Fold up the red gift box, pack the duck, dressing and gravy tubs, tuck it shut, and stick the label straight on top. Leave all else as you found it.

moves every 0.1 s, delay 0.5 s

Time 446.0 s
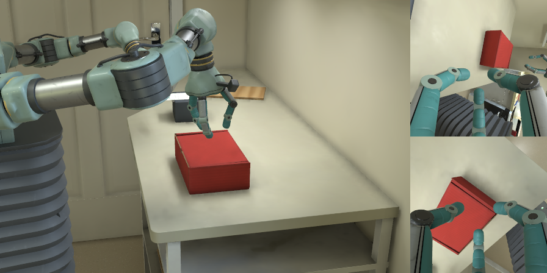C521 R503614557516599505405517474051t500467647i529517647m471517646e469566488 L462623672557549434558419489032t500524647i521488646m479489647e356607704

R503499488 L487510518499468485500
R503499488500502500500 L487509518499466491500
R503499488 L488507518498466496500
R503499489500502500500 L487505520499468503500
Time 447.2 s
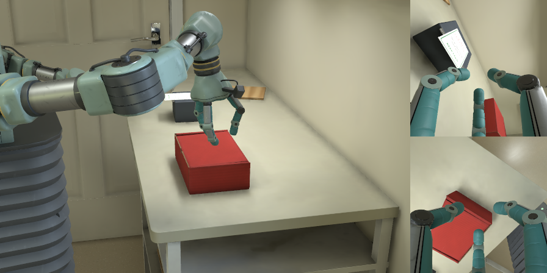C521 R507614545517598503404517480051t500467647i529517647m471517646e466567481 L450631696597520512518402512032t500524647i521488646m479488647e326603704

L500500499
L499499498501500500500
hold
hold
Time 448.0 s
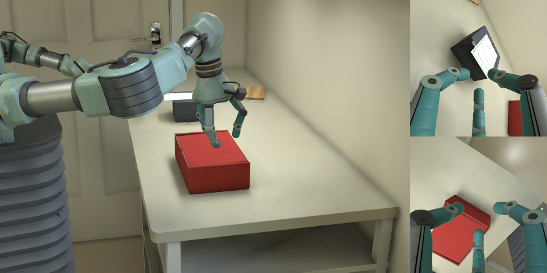C521 R508614543517598503403517481051t500467647i529517647m471517646e466567479 L451637702592537511537407504032t500524647i521488646m479489647e328598705

L524500502t500494500i496502500m505503500
L519498502t500494500i496502500m505503500
L512498500t500494500i496503500m505503500
L507497500t500494500i496503500m505503500
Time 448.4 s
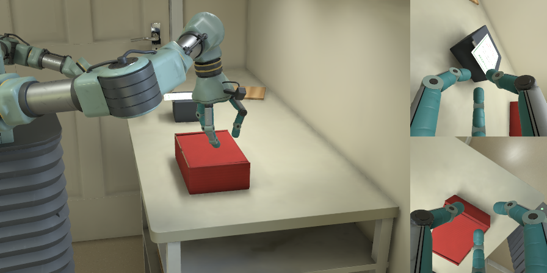C521 R508614543517598503403517481051t500467647i529517647m471517646e466567479 L457641702592537511537407504023t500518647i517490646m483490647e334603705

Lt500499499i496503500m505503499
Li495502500m505503499
Li495503500m505504499
L500498499i495503500
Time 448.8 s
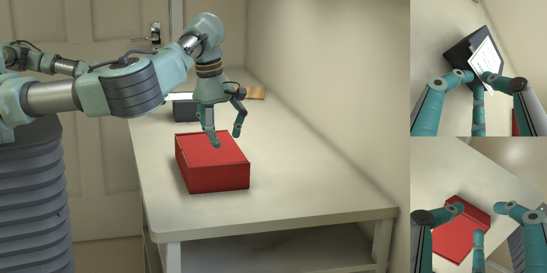C521 R508614543517598503403517481051t500467647i529517647m471517646e466567479 L465642703592537511537407504011t500511647i513492647m489493647e341606705

Li495503499
Lt500497499i496503497m504503497
L500497499t500493497i492505494m508505494
L499495499t500491496i489506492m512506492
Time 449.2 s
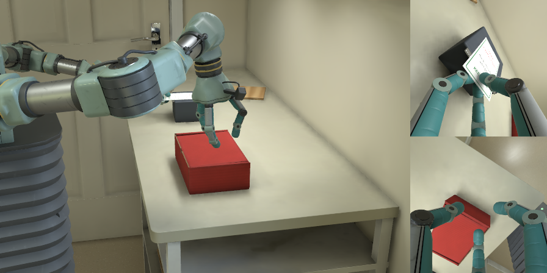C521 R508614543517598503403517481051t500467647i529517647m471517646e466567479 L465641703592537511537407504004t500510647i509494647m493495647e342606705

L499490499m511506493
L498484499t500492496
L496475498
L492468497m511506493
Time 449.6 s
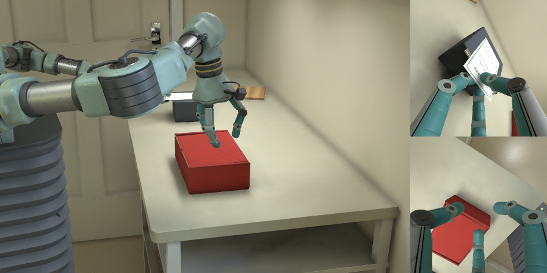C521 R508614543517598503403517481051t500467647i529517647m471517646e466567479 L465641703592537511537407504001t500511646i507497647m494497647e342606705

L488461492500500502500
L486459484499500503500
L494468463499500503500
L506481443499499503500
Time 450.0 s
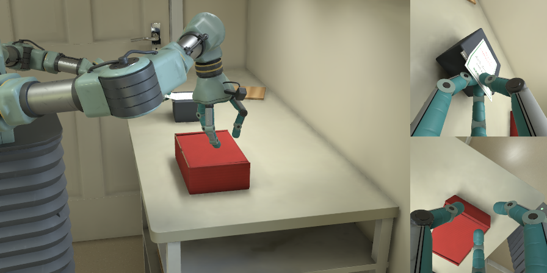C521 R508614543517599503403517481051t500467647i529517647m471517646e466567479 L466638703592537511537407504000t500509646i506497646m494497646e342604705

L517491428500499502500
L522495425500498501500
L522497424
L522497425500498500500e573530481
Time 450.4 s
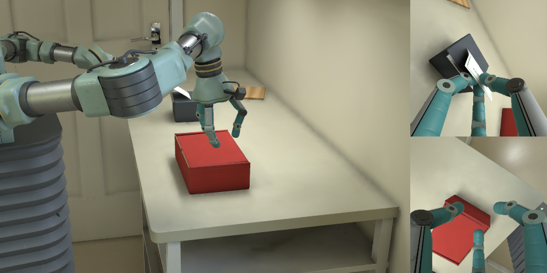C521 R508614543517598503403517481051t500467647i529517647m471517646e466567479 L462624699591540511540408505000t500509646i506497646m495497646e339597706

L521497425e577529473
L522497425500498501500
L522498425
L522498425501498501500
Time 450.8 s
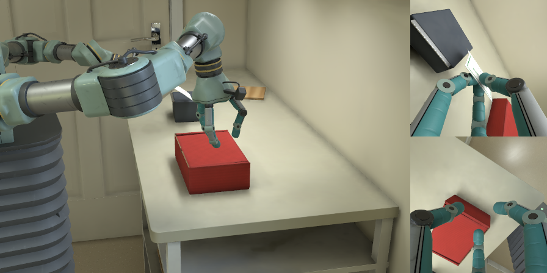C521 R508614543517599503403517481051t500467647i529517647m471517646e466567479 L468622673590542512541409506000t500509646i506497646m495497646e357604704

L521498425501498501500
L521498425
L521498425500498501500
L521499425
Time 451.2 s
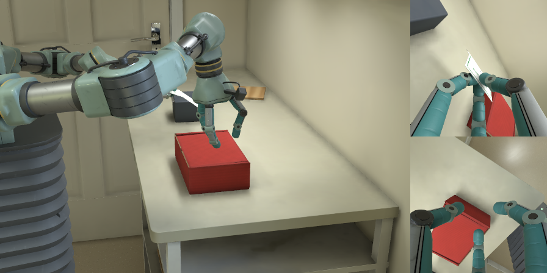C521 R508614543517598503403517481051t500467647i529517647m471517646e466567479 L475622650590542513542409507000t500509646i506497646m495497646e383613694

L519501425500498500500
L517504427
L513505438
L508505453
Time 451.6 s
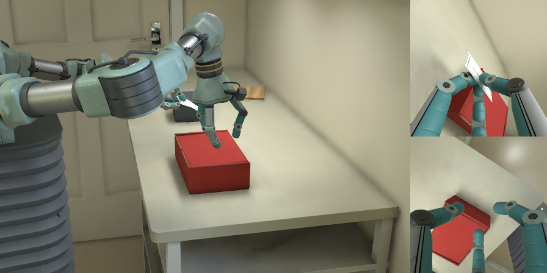C521 R508614543517599503403517481051t500467647i529517647m471517646e466567479 L483622624589543515543410507000t500509646i506497646m495497646e408619673

R498498501 L503503473
hold
hold
hold
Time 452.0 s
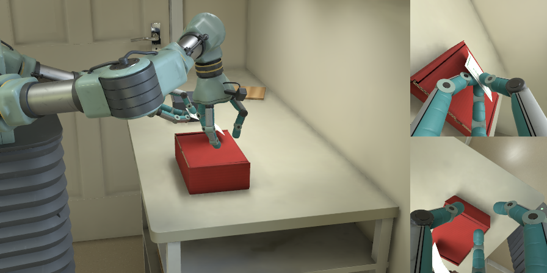C521 R508615543517599503403517481051t500467647i529517647m471517646e466567479 L490623597588544517543410508000t500509646i506497646m495497646e422622648

hold
hold
hold
hold
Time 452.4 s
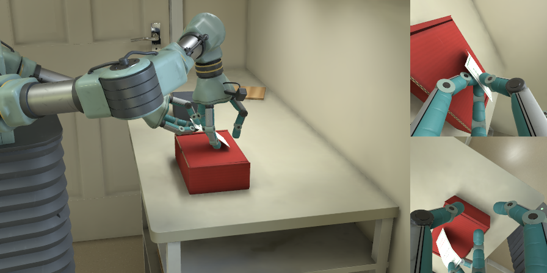C521 R508614543517598503403517481051t500467647i529517647m471517646e466567479 L492625588588544517543410508000t500509646i506497646m495497646e424623641

L498498502
hold
hold
hold
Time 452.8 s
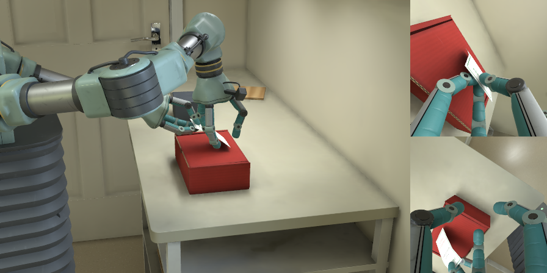C521 R508614543517598503403517481051t500467647i529517647m471517646e466567479 L492624588588544517543410508000t500509646i506497646m495497646e424623641

R501500510500500502500 L502499501
R504502521499500504500 L504500502
R507504536499500506500 L504504502
R510506544498500507500 L500510502
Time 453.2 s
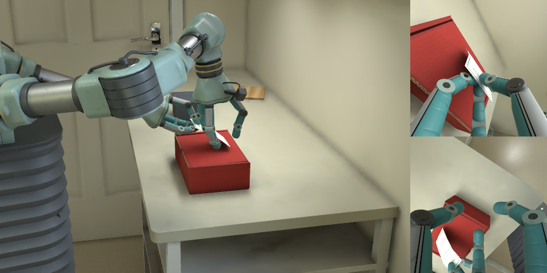C521 R508614543517599503403517481051t500467647i529517647m471517646e466567479 L492624588588544517543410508000t500509646i506497646m495497646e424623642

R510506549498500508500 L495515501
R510507549498500508500 L490518499
R505509548499500507500 L489518498
R501512547499500505500 L490518498
R494516546 L492515499
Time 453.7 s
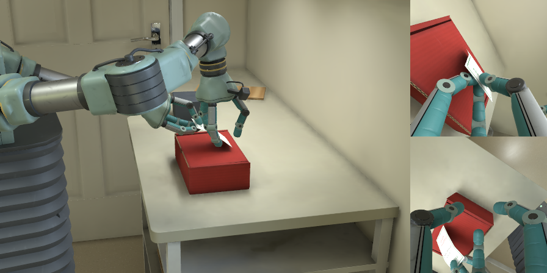C521 R510616553510599502402511481051t500467647i529517647m471517646e469566491 L494626588588544517543410508000t500509646i506497646m495497646e424622642

R489519545500500501500 L494512499
R485520542 L496507500
R485520539 L498504500
R485524532
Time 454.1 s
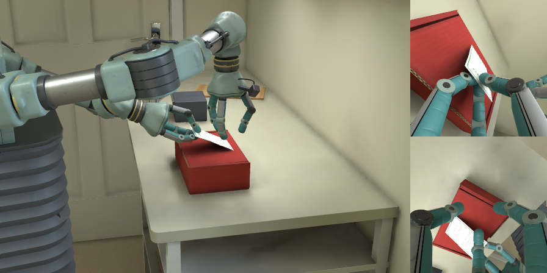C521 R513619567502600500402502481051t500467647i529517647m471517646e473567511 L491632588588544517543410508000t500509646i506497646m495497646e422627643

R486527525 L500500500
R489526514
R493522505
R496516500
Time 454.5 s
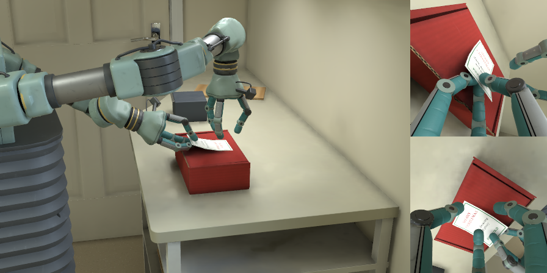C521 R510627585500600500402500481051t500467647i529517647m471517646e473572524 L490637588588544517543410508000t500509646i506497646m495497646e421629643

R497511499
R498509499m499500500
R498509499t500499500
hold
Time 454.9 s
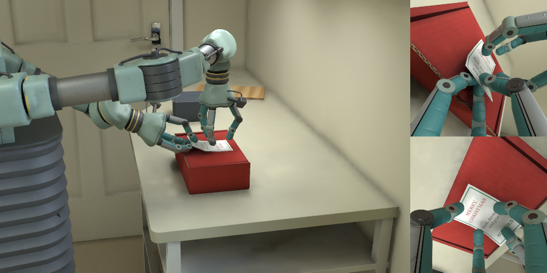C521 R506635591500600500402500481051t500467647i529517647m471517646e473578528 L490637588588544517543410508000t500509646i506497646m495497646e421629643

R498509499i500499501m499500501
hold
Rt500498501m499500501
hold
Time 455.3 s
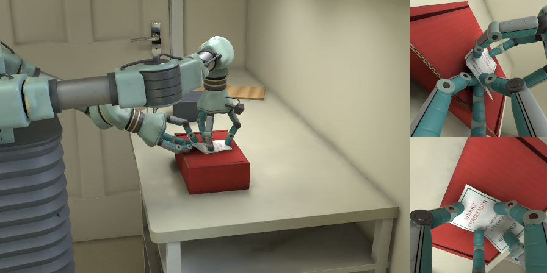C521 R506638591501600501402501481051t500467646i529517646m471517646e473579528 L490637588588544517543410508000t500509646i506496646m495496646e421629643

L498496500499499500500
Rt500498502 L499496500495496500500t500497498i495504496m505504496
Rm498500501 L499496499490492500500t500506500i506498499m494498499
Rt500497502 L499495500486488499500t500512500i512494500m487494500
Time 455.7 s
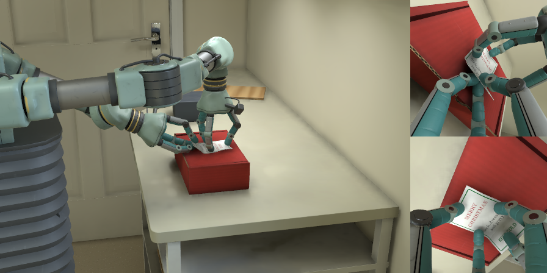C521 R506638591501600500402501481051t500467646i529517646m471517646e473579528 L490637588588544517543410508000t500509646i506496646m495496646e421629643

L499495500484486499500t500513501i512493501m487494501
Ri500498501 L499495500483485499500m487496501
L499496500483486499500t500503500i506496501m487497501
Rt500496502 L499497499488490500500i505496501m487498502
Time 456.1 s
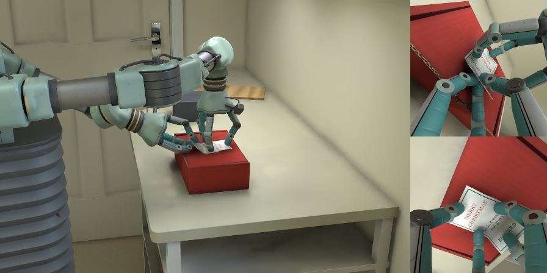C521 R506638591501600500402502481051t500467646i529517647m471517647e473579528 L490637588587545519543411514002t500511646i507495646m494495646e421630642

L500498500494496502500i504495501m494499501
Rt500496501 L501499500504504503500i503495501m501500500
Ri500499500m499501500 L501499500512511504500i502495501m503501500
L501498499518517504500
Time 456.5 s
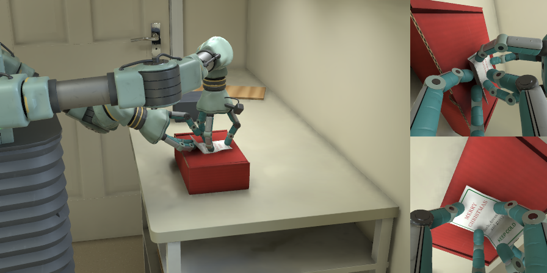C521 R506638591502600500402502481051t500467646i529517647m471517647e473579528 L490635589584549525538416538026t500523647i518492646m484489646e419636634

L501498498520520504500i501497501
L501498497522521505500i499501500
L500499497521521505500
Rm499502500 L499498497518517504500i498503499
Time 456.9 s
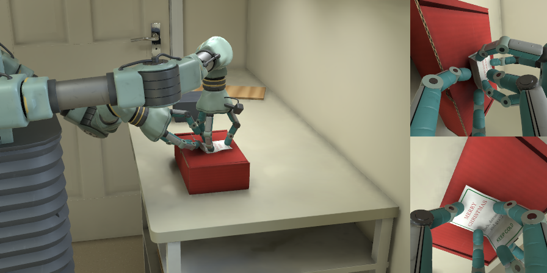C521 R506638591502600500402502481051t500466647i529516647m470516647e473579528 L491635589583551524541416537031t500522646i520488646m479488647e420635634

L498497498511511502500
L496496499502502500500
Rt500496502 L495496500494494499500
Ri499500500m500501501 L496497501492493499500
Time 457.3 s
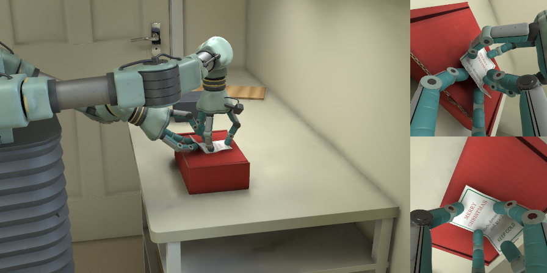C521 R506638591502600500402502481052t500467646i529517647m470516647e473579528 L491635587585550516550414503031t500522646i521487647m480489647e423626642

hold
Rt500495502m500500501
hold
hold
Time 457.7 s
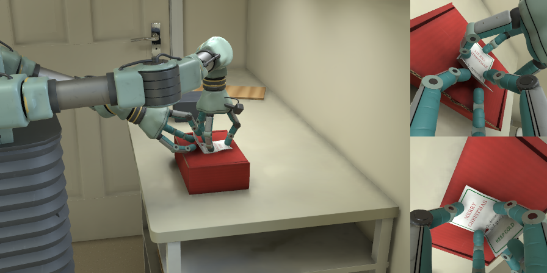C521 R506638591502600500402502481052t500467646i529517647m470518646e473579528 L490634587586550514551414494029t500522646i519489646m480489647e423624644

Rm501500500
hold
Rm501499500 L501500500
Rt500494501
hold
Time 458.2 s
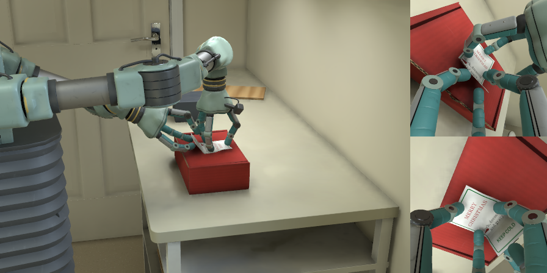C521 R506638591502600501402502481052t500467647i529517647m470518647e473579528 L490633587585550515551414500029t500522646i519489646m480489647e423625642

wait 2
L496499501496496498500
Rt500495502m502499500 L493499501493493496500
L490500500493493497500
L489501498
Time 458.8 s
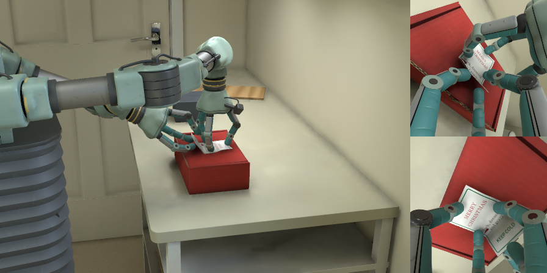C521 R506638591501600501402502481052t500466646i529516646m470517647e473579528 L490634587585550515551414500029t500522646i519489646m480489647e423625642

Ri499501500 L487501497
L487501497
L491500499
hold
hold
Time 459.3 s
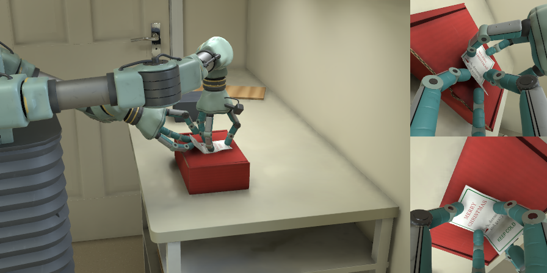C521 R506638591502600501402502481052t500466646i529516646m470517647e473579528 L488634587586549517548413509029t500522646i519489646m480489647e421630640

hold
R499508499t500494502 L492494507500500501500
R498507498499499502500 L485488516499500502500
R498505498m502499499 L480481533499500505500
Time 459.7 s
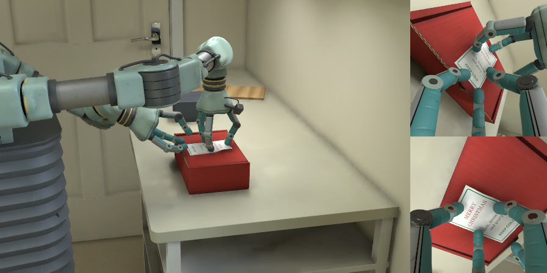C521 R506638591502600501402502481052t500466646i529517646m470517647e473579528 L484634586586549517548413509029t500522646i519489646m480489647e420633639

R498502498i500501500 L482478548498500508500
R498499499i500501501m501500500 L488479560498500510500e488492540
R498496499t500495502i501500500m499501500 L494480564498500510500e490472557
R495491498 L500481566498499510500
R490487497t500497501 L504481566498499510500
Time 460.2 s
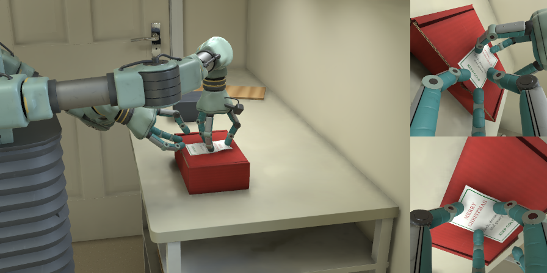C521 R506638591502600501402502480051t500466646i529517646m471516647e473579528 L480631591584551517550414510029t500522646i519489646m480489647e418635641

R485491496t500502499 L506482565498499510500
R484500496t500504498 L507482563498500509500
R488510497t500504498 L508484555499500507500e484488527
R494515498t500503499 L507487545499500505500e488493517
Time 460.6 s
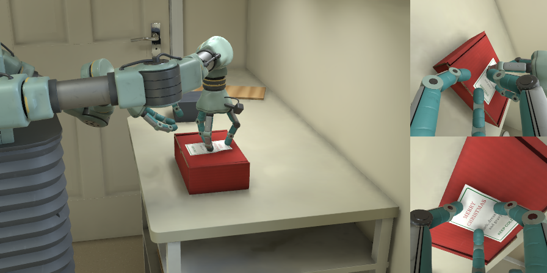C521 R505637591501600500402501480053t500463648i529517647m472516646e473578527 L478626610579560516559420512029t500522646i519489646m480489647e414629658

R498512499 L504492527499500503500e494498507
hold
R498501498 L500498502
R498495498
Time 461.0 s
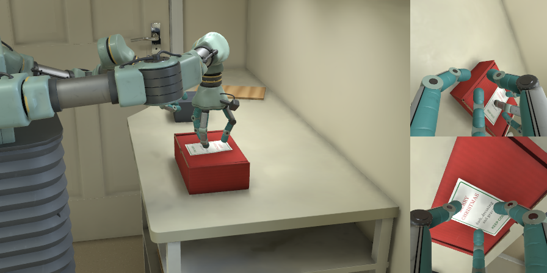C521 R501636590500600500402500480053t500465647i529517646m471517646e474578524 L481619635570570514568428514029t500522646i519489646m480489647e408620673

R494489498t500501500i497498499m503498499
R490485497t500500501i500500501m500500501
R485490496
R484501496i501501501m498501501
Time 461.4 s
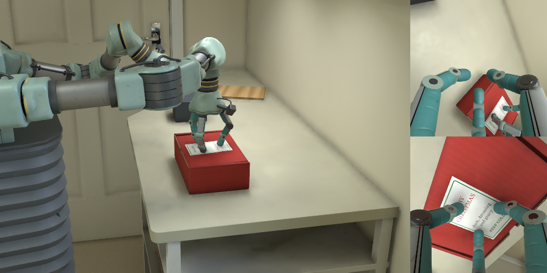C521 R501638590501600500402501480052t500467646i529517646m471517646e474579524 L482618642568572514570430515029t500522646i519489646m480489647e406619675

R488511497
R494516498e501516499
R498512499
hold
